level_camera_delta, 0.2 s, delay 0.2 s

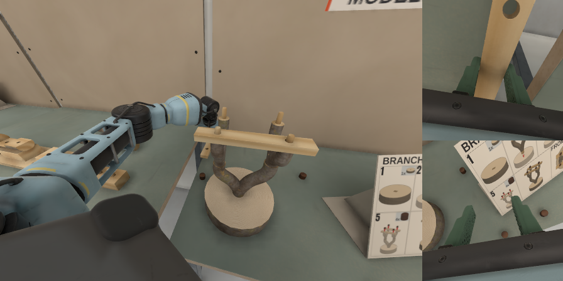R 432 200 89, 28 73 63, 92 0 -40, 54. L -1 444 612, 4 99 15, -96 0 27, 35. Base. Head 41 36. Camera 515, 0 59 81, 100 0 0

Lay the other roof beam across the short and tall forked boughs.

R500500500 L466433459499500500465 B500500500
